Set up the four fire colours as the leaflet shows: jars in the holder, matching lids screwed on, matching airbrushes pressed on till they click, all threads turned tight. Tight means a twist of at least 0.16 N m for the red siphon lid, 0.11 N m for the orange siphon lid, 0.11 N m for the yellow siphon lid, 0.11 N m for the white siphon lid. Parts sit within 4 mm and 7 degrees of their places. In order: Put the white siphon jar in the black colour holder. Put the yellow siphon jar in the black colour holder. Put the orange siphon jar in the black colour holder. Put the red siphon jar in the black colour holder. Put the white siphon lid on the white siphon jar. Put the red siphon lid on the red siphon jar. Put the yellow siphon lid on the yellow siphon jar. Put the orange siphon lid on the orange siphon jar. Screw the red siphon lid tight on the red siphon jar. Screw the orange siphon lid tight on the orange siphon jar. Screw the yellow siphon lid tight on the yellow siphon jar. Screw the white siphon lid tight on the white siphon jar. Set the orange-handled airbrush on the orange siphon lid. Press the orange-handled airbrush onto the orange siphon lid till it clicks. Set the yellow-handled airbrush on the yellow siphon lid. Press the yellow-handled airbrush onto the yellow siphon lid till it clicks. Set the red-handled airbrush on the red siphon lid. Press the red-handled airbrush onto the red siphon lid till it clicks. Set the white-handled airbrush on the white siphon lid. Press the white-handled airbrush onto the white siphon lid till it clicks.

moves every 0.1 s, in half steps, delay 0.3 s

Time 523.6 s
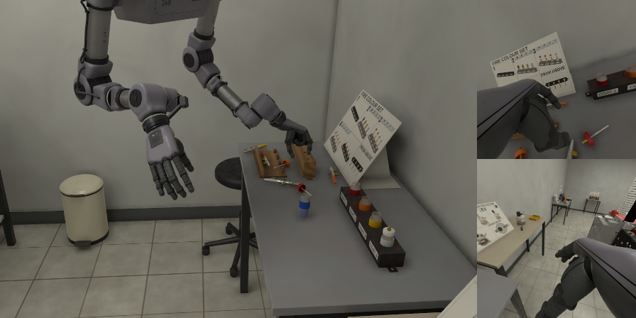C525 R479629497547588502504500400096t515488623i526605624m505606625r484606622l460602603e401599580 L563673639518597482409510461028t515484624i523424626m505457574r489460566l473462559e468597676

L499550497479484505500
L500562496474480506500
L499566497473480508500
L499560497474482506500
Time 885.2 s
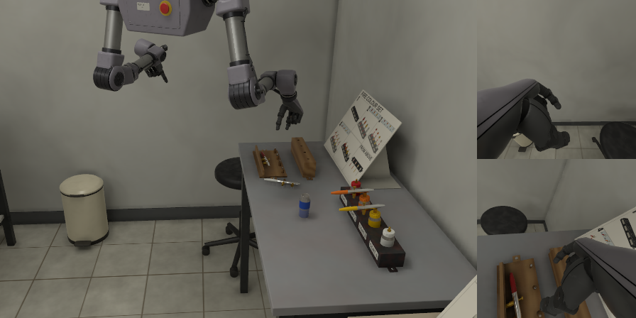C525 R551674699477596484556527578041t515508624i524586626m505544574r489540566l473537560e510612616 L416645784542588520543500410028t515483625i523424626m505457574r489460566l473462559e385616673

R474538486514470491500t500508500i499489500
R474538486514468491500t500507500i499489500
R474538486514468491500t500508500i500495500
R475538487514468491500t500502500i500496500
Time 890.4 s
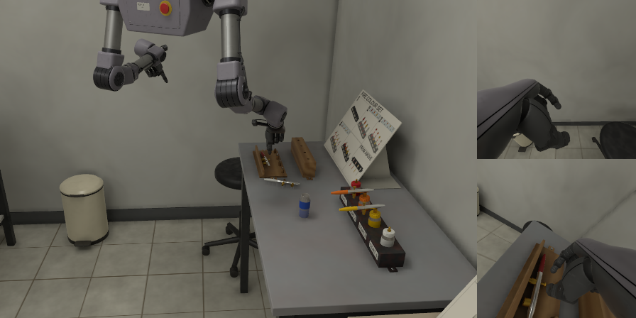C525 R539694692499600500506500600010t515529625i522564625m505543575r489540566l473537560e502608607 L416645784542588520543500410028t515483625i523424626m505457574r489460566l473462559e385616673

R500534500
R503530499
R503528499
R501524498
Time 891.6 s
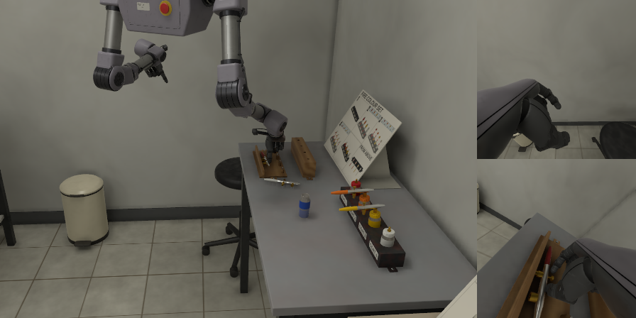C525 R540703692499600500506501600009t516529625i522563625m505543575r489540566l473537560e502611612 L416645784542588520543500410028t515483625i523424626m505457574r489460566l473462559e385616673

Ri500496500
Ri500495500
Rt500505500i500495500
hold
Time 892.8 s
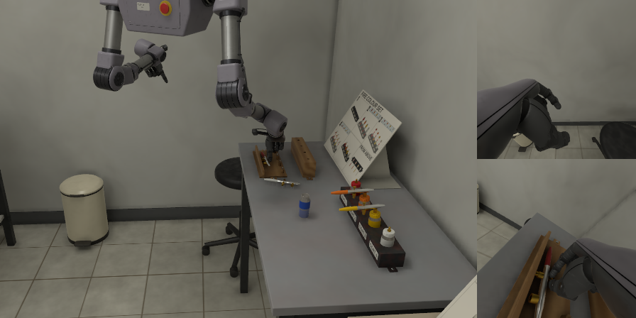C525 R539703692499600500506500600000t514537624i521554625m505544571r489540562l473537557e502611612 L416645784542588520543500410028t515483625i523424626m505457574r489460566l473462559e385616673

hold
hold
hold
hold
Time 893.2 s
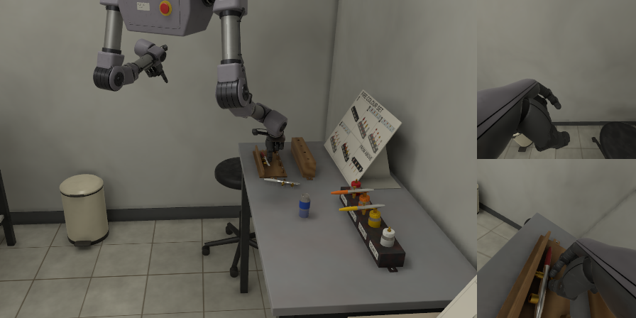C525 R540703692499600500506500600000t514537624i521554625m505544568r488541560l473538555e502611612 L416645784542588520543500410028t515483625i523424626m505457574r489460566l473462559e385616673

hold
hold
hold
hold
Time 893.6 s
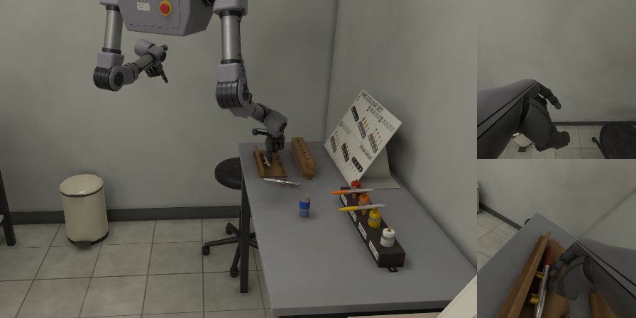C525 R540703692499600500506500600000t514537624i521555625m505544568r488541560l473538555e502611612 L416645784542588520543500410028t515483625i523424626m505457574r489460566l473462559e385616673

hold
hold
hold
hold
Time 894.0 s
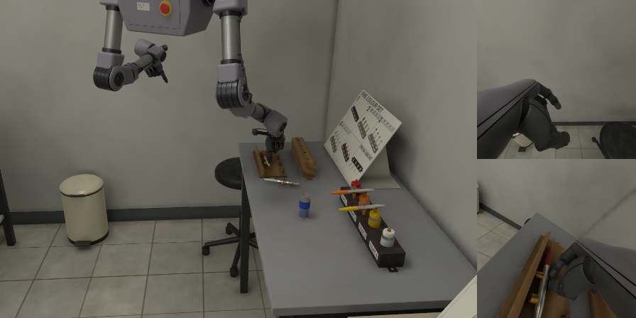C525 R540703692499600500506500600000t514537624i521555625m505544568r488541560l473538555e502611612 L416645784542588520543500410028t515483625i523424626m505457574r489460566l473462559e385616673

hold
hold
hold
hold
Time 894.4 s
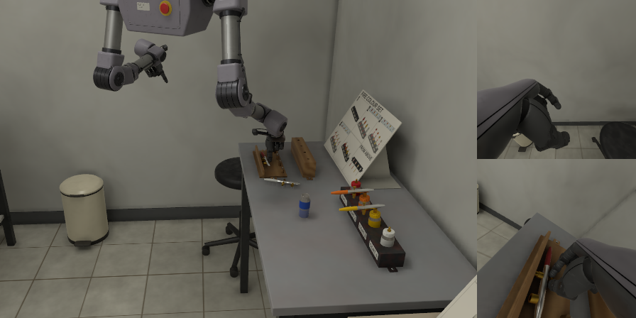C525 R540703692499600500506500600000t514537624i521555625m505544568r488541560l473538555e502611612 L416645784542588520543500410028t515483625i523424626m505457574r489460566l473462559e385616673

hold
hold
hold
Rt503506498
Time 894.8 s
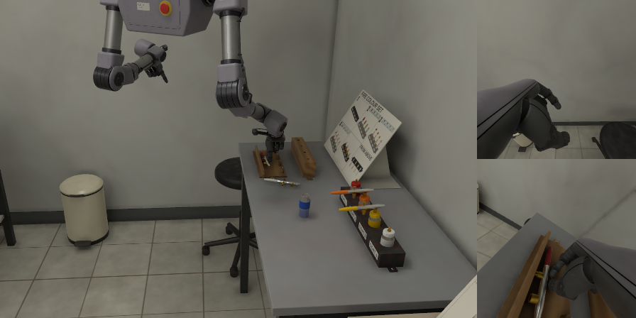C525 R540703692499600500506500600000t514537624i521555625m505544568r488541560l473538555e502611612 L416645784542588520543500410028t515483625i523424626m505457574r489460566l473462559e385616673

hold
hold
R500502513
R501502528
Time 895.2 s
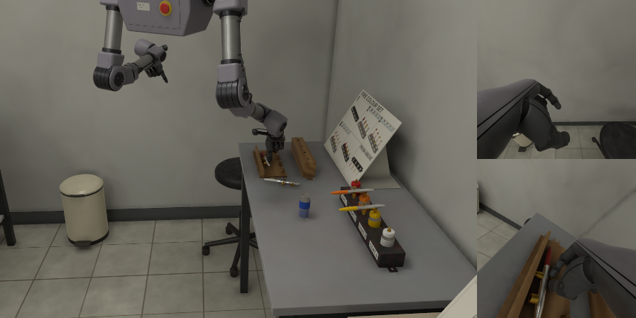C525 R540703692499600500506500600000t515537624i521555625m505544568r488541560l473538555e502611612 L416645784542588520543500410028t515483625i523424626m505457574r489460566l473462559e385616673

R500502538
R500502538
R501502537
R501502537
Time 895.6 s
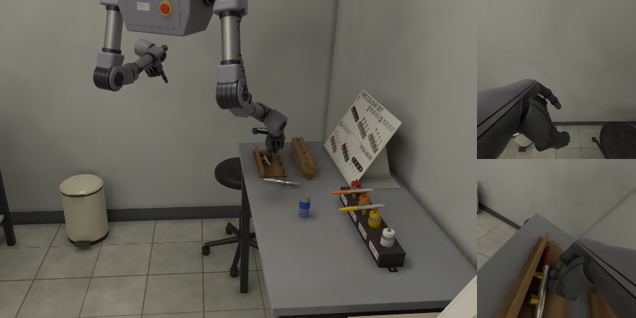C525 R540703696499600500506500600000t515536624i521554625m505544568r488541560l473538555e501613616 L416645784542588520543500410028t515483625i523424626m505457574r489460566l473462559e385616673

R502502538
R501502537
R500502538
R501502537499502497500
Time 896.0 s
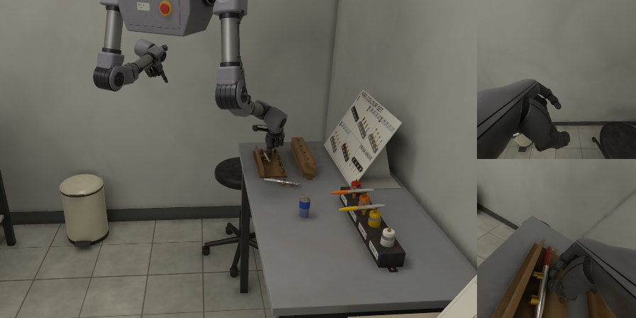C525 R540703704499600500506500600000t515536624i521554625m505544568r488541560l473538555e501615622 L416645784542588520543500410028t515483625i523424626m505457574r489460566l473462559e385616673

R502502535500508496500
R503502533501514494500
R503502524501522489500
R501502514502526488500
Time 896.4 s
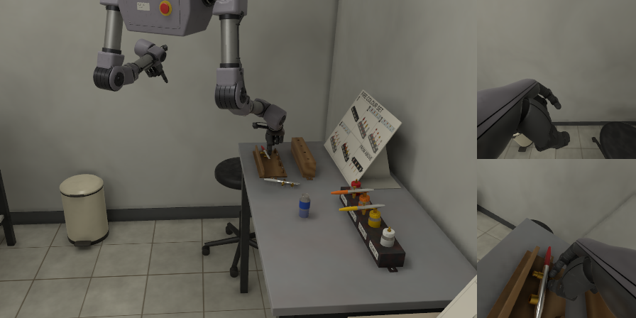C525 R540703711500600499508500600000t516536624i521554625m505544568r488541560l473538555e499617629 L416645784542588520543500410028t515483625i523424626m505457574r489460566l473462559e385616673

R500502504501524489500
R500502500500518491500t501505499i500497499
Rt500502500i500499500
R500502500t500499500i500501500
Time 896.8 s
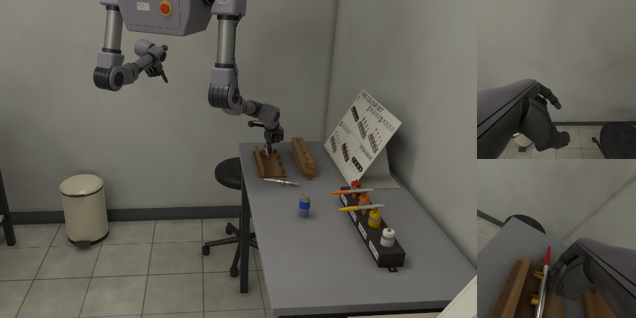C525 R541703714507600500524499597000t515536624i521554625m505544568r488541560l473538555e492618632 L416645784542588520543500410028t515483625i523424626m505457574r489460566l473462559e385616673

hold
Rt500499500i500501500
R500502500500502500500t500498500i500501500
Rt500496500i500504500
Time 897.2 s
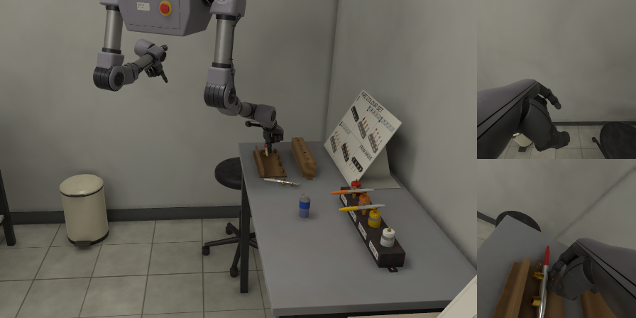C525 R541703715509600500528498596000t515535624i521555625m505544568r488541560l473538555e491618633 L416645784542588520543500410028t515483625i523424626m505457574r489460566l473462559e385616673

Rt501492500i501509500m500500502r500499502l500500501
Rt501491500i501511500m500500504r500499504l500499503
Rt500492500i501510500m500500505r500499504l500499504
Rt500494501i501504501m500500504r500500503
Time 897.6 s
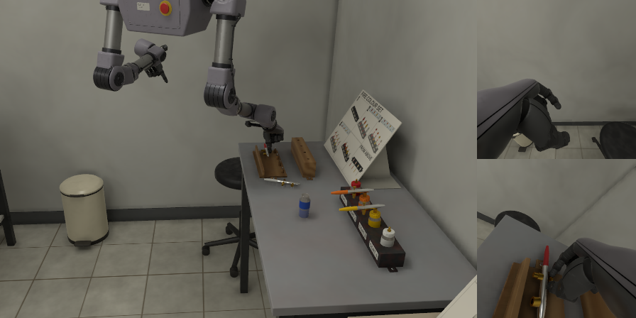C525 R541703715509600500528498596004t515532624i521558625m505544568r488541561l473538555e491618633 L416645784542588520543500410028t515483625i523424626m505457574r489460566l473462559e385616673

Rt500495501i500499501r500500502l500500502
hold
R499502497i500497500m500500501
Rt499498501
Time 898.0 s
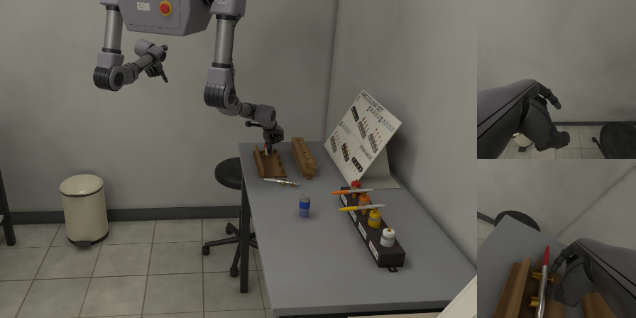C525 R541703715509600500528498596014t515526624i522567626m505543573r489540565l473537559e491618633 L416645784542588520543500410028t515483625i523424626m505457574r489460566l473462559e385616673

hold
hold
Rt499499501
hold
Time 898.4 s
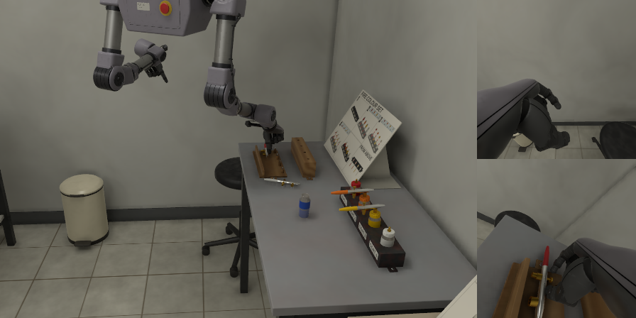C525 R541703715509600500528498596013t515526624i522564626m505543574r489540566l473537559e491618633 L416645784542588520543500410028t515483625i523424626m505457574r489460566l473462559e385616673

hold
Rt499499500
hold
Rt499500500
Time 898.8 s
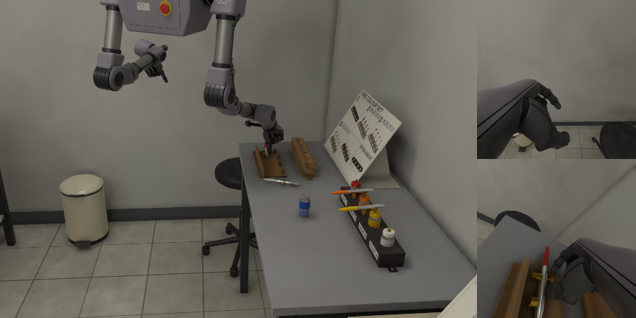C525 R541703715509600499529498596012t515526625i522564626m505543574r489540566l473537559e491618633 L416645784542588520543500410028t515483625i523424626m505457574r489460566l473462559e385616673

hold
hold
hold
Rt499500500
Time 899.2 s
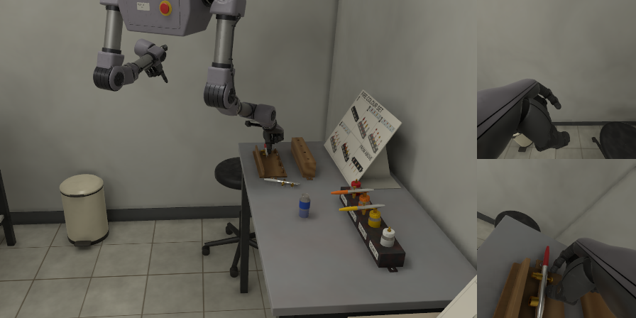C525 R541703715509600499529498596012t515527625i522564626m505543574r489540566l473537559e491618633 L416645784542588520543500410028t515483625i523424626m505457574r489460566l473462559e385616673

hold
hold
hold
hold
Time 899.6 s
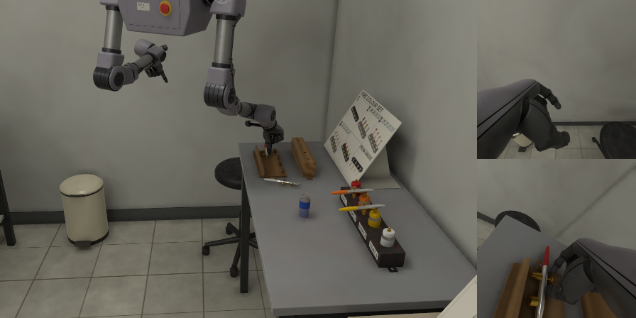C525 R541703715509600499529498596012t515527625i522564626m505543574r489540566l473537559e490618633 L416645784542588520543500410028t515483625i523424626m505457574r489460566l473462559e385616673

Rt499500499
hold
hold
Rt500501500
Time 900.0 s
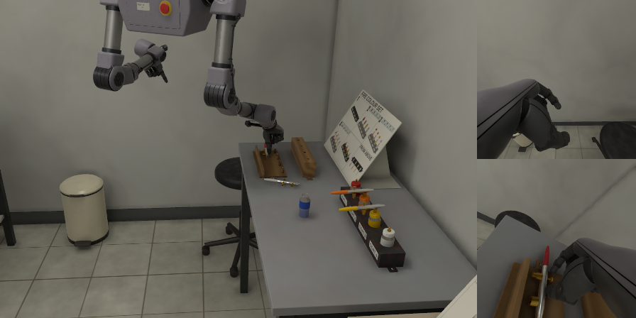C525 R541703715509600499529498596012t515527625i522564626m505543574r489540566l473537559e490618633 L416645784542588520543500410028t515483625i523424626m505457574r489460566l473462559e385616673

hold
hold
hold
hold
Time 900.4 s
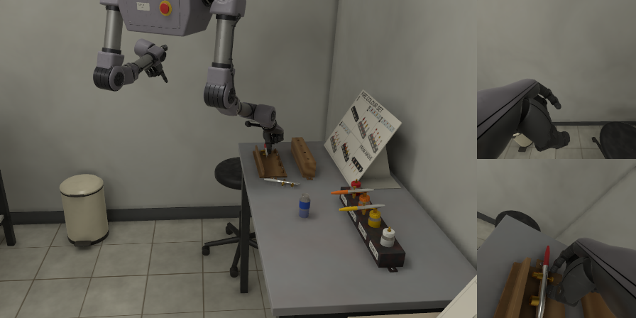C525 R541703714509600499529498596012t515527624i522564626m505543574r489540566l473537559e490618633 L416645784542588520543500410028t515483625i523424626m505457574r489460566l473462559e385616673

hold
hold
hold
Rt500501501
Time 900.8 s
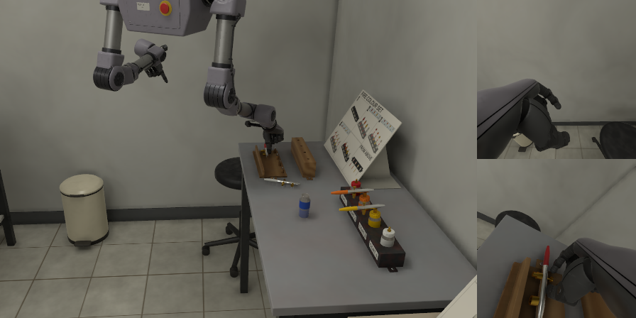C525 R541703714509600499529498596011t515527624i522564626m505543574r489540566l473537559e490618633 L416645784542588520543500410028t515483625i523424626m505457574r489460566l473462559e385616673

hold
hold
Rt500501500
hold
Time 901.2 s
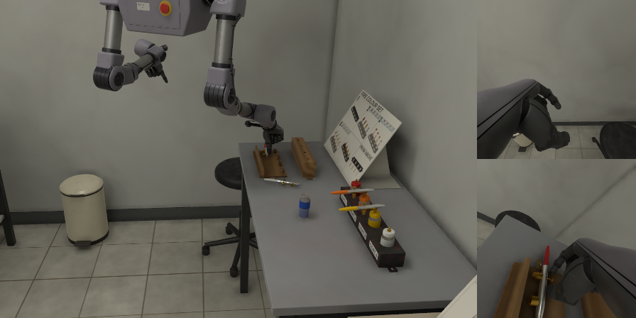C525 R541703715509600499529498596011t515527625i522564626m505543574r489540566l473537559e490618633 L416645784542588520543500410028t515483625i523424626m505457574r489460566l473462559e385616673

hold
hold
hold
Rt500501499
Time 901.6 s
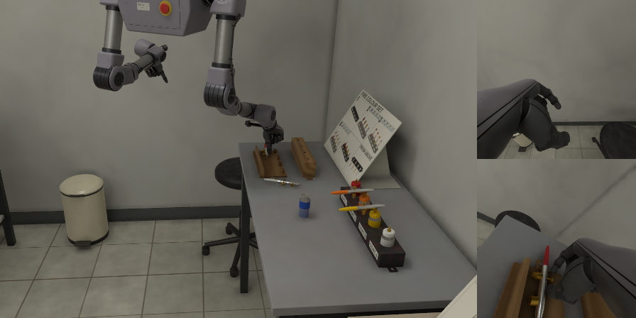C525 R541703714509600499529498596011t515527625i522564626m505543574r489540566l473537559e490618633 L416645784542588520543500410028t515483625i523424626m505457574r489460566l473462559e385616673

hold
hold
hold
hold
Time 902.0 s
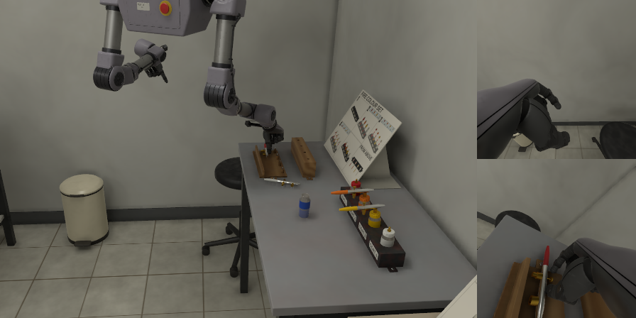C525 R541703714509600499528498596011t515528624i522564626m505543574r489540566l473537559e490618633 L416645784542588520543500410028t515483625i523424626m505457574r489460566l473462559e385616673

hold
hold
hold
Rt500501500
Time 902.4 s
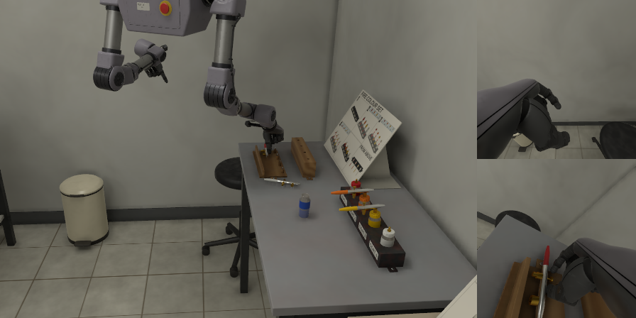C525 R541703714509600499528498596011t515527624i522564626m505543574r489540566l473537559e491618633 L416645784542588520543500410028t515483625i523424626m505457574r489460566l473462559e385616673

hold
hold
hold
hold
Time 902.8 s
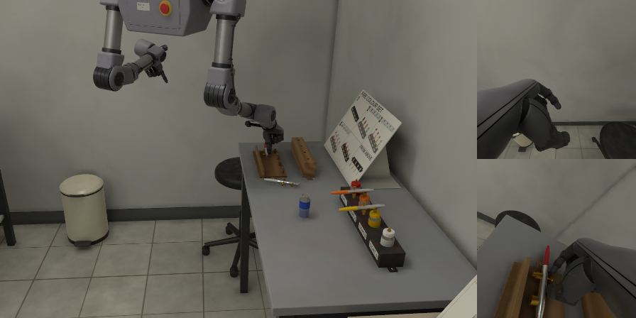C525 R541703714509600499528498596011t515527624i522564626m505543574r489540566l473537559e491618633 L416645784542588520543500410028t515483625i523424626m505457574r489460566l473462559e385616673

hold
R500486500t500501501
R500468500
R502454501
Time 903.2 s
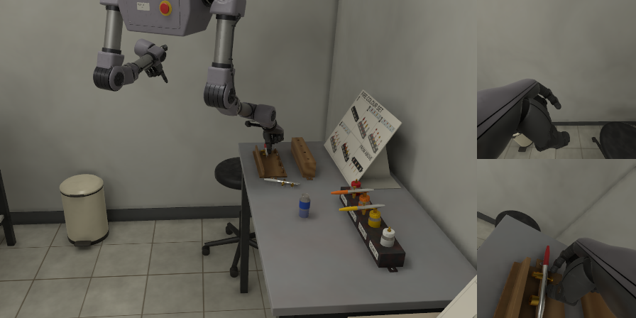C525 R541703714509600499528498596011t515527624i522564626m505543574r489540566l473537559e491618633 L416645784542588520543500410028t515483625i523424626m505457574r489460566l473462559e385616673

R502450501t500501500
R500456500
R500466500
R500482500
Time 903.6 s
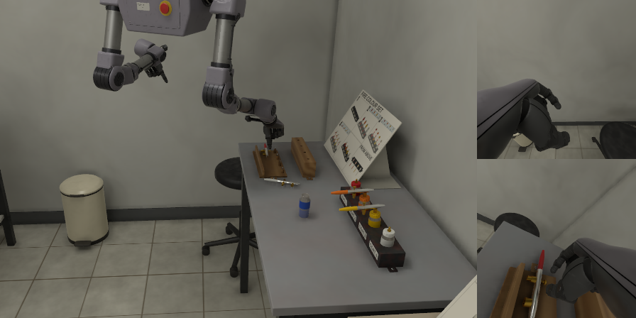C525 R541694714509600499528498596010t515528625i522564626m505543574r489540566l473537559e489617630 L416645784542588520543500410028t515483625i523424626m505457574r489460566l473462559e385616673

hold
R500500500
hold
hold
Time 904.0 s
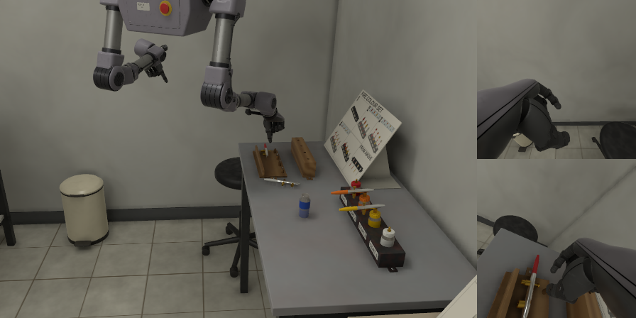C525 R541690714509600499528498596010t515529625i522564626m505543574r489540566l473537559e488616628 L416645784542588520543500410028t515483625i523424626m505457574r489460566l473462559e385616673

Ri500501500
Rt500495501i501507502
Rt500482502i502521503
Rt500468500i503531500
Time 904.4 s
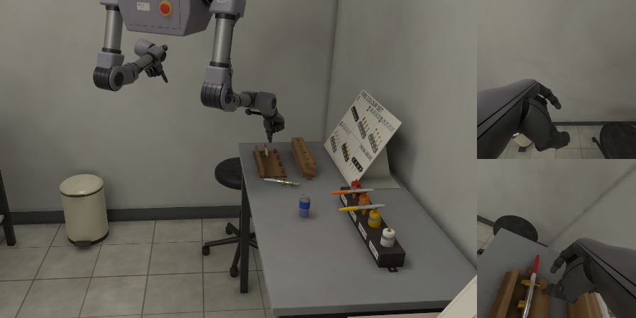C525 R541690714509600499528498596010t515529625i522564626m505543574r489540566l473537559e488616628 L416645784542588520543500410028t515483625i523424626m505457574r489460566l473462559e385616673

Rt500467498i503532497
Rt500475496i502521496
hold
hold
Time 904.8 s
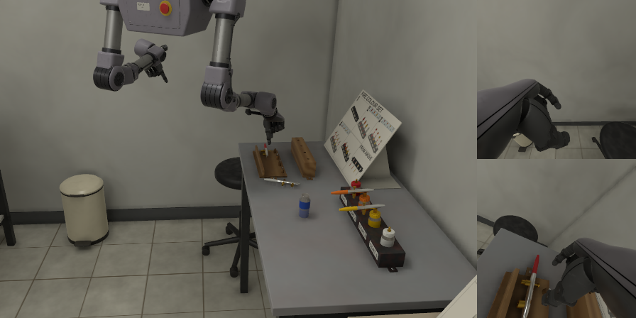C525 R541690714509600499528498596054t515500626i525595627m505543574r489540566l473537559e488616628 L416645784542588520543500410028t515483625i523424626m505457574r489460566l473462559e385616673

hold
hold
R499500502500492500500t500508502i500497501
R499502502500482500500t500511502i499494501
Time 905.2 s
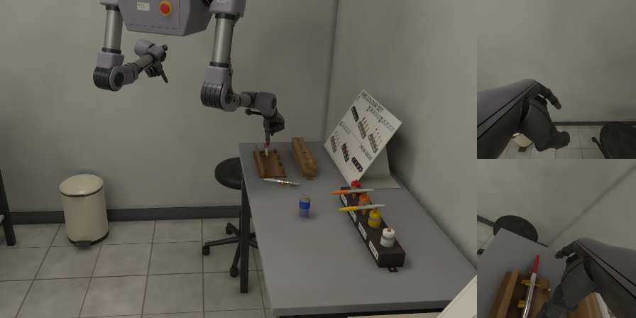C525 R541690714509600499528498596071t515488623i526603625m505543574r489540566l473537559e488616628 L416645784542588520543500410028t515483625i523424626m505457574r489460566l473462559e385616673

R498504504499474502500t500514501i499491500
R497506505499468502500t500512497i499491499
R497506505501462503500t500510494i499491497
R497506505500462504500t500509489i499491492
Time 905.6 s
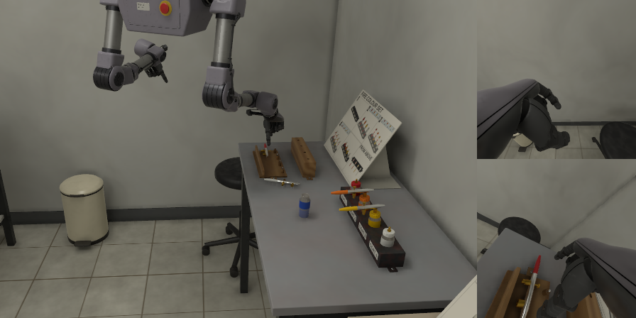C525 R541690715509600500518498598057t515498625i525596626m505543574r489540566l473537559e491617628 L416645784542588520543500410028t515483625i523424626m505457574r489460566l473462559e385616673

R497504505498462504500t500509487i499490489
R497506505498464504500t500509490i499491487
R497506505498462504500t500510494i499491491
R498506504498462504500t500510498i499490496
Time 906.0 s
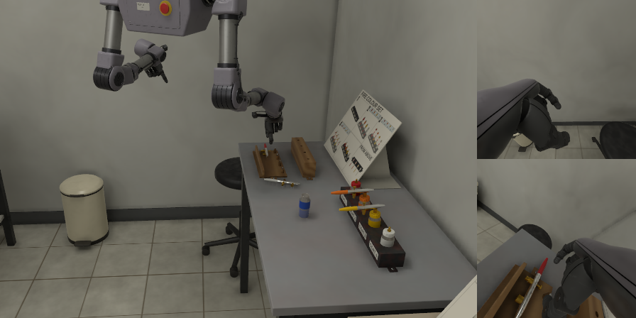C525 R540692716507600502490499600036t515512614i524583618m505543574r489540566l473537559e499617628 L416645784542588520543500410028t515483625i523424626m505457574r489460566l473462559e385616673

R497506505500464504500i499490499
R497506505500464504500i499495500
R497506505498462504500t500501500i500496500
R497506505498462504500
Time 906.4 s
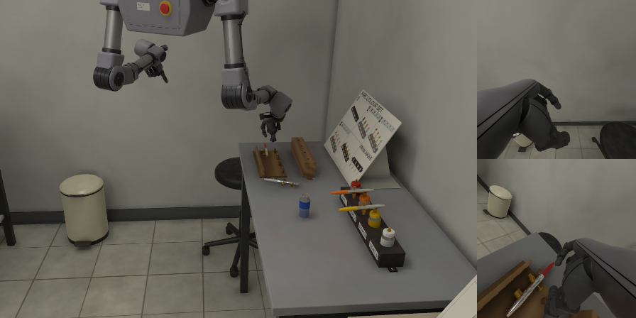C525 R539693717504600502464499593018t515523609i523570610m505543574r489540566l473537559e507617631 L416645784542588520543500410028t515483625i523424626m505457574r489460566l473462559e385616673

R497506505498462504500t500501500
R498506504499462502500t500498499i500498499
R497506505499462502500t501502499i500496498m500500499r500500499l500500499
R495508504498464504500t500501500i500501500m500501500r500500501l500500501
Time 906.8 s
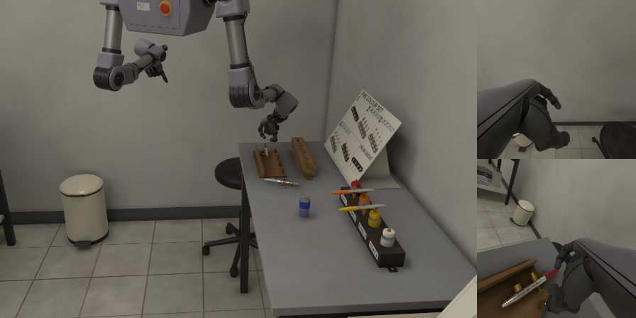C525 R538694718502600502440499580015t515525609i523567610m505543574r489540566l473537559e513618637 L416645784542588520543500410028t515483625i523424626m505457574r489460566l473462559e385616673

R496506507498464504500t500502500i500499500m500500499r500499500l500501500
R496506507498462504500i500502501m500500501r500500501l500500501
R496506507498464504500
R497506505498464504500
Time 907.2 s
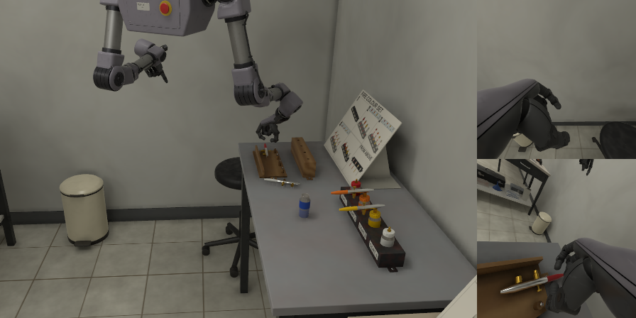C525 R538696719500600502420499560014t516526608i523566609m505544574r489540566l473538560e517618645 L416645784542588520543500410028t515483625i523424626m505457574r489460566l473462559e385616673

R497506505499464502500
R497506505499466502500
R496504503497474501500
R498502504497482501500
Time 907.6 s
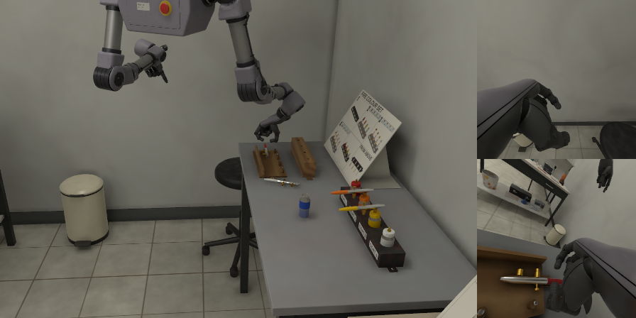C525 R537697720497600501407497537013t516527608i523566610m505544575r489540566l473537560e519618655 L416645784542588520543500410028t515483625i523424626m505457574r489460566l473462559e385616673

hold
hold
R499500497500500500500
hold
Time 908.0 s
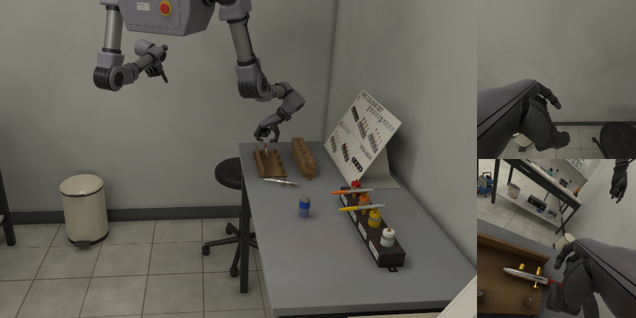C525 R536698721496600500403497523013t516527608i523566610m505544575r489540566l473537560e519617661 L416645784542588520543500410028t515483625i523424626m505457574r489460566l473462559e385616673

R500500500
hold
hold
hold
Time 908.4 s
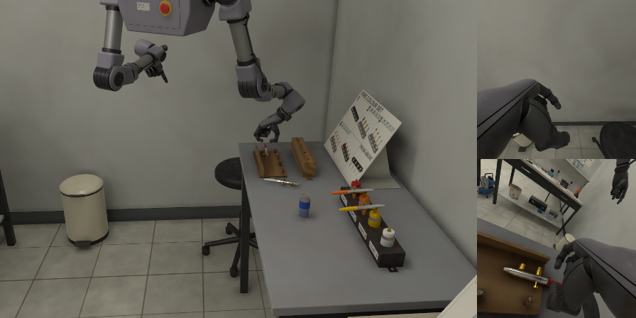C525 R536698721496600500403497523013t516527608i523566610m505544575r489540566l473537560e519617661 L416645784542588520543500410028t515483625i523424626m505457574r489460566l473462559e385616673

hold
hold
hold
hold
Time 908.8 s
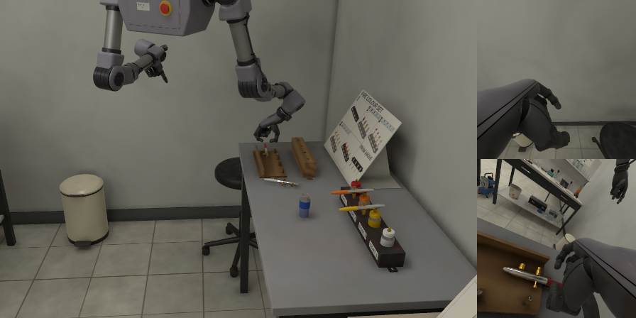C525 R536698721496600500403497523013t516527608i523566610m505544575r489540566l473537560e519617661 L416645784542588520543500410028t515483625i523424626m505457574r489460566l473462559e385616673

hold
hold
hold
hold
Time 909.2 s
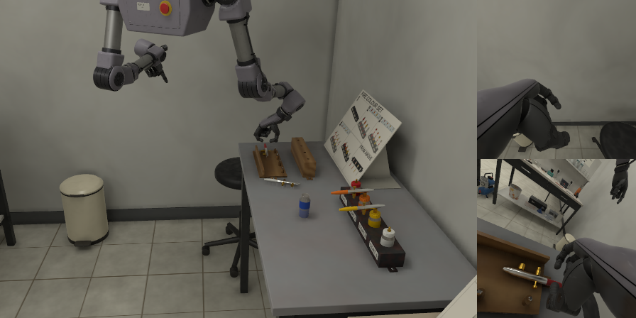C525 R536698721496600500403497523013t516527608i523566610m505544575r489540566l473537560e519617661 L416645784542588520543500410028t515483625i523424626m505457574r489460566l473462559e385616673

hold
hold
hold
hold
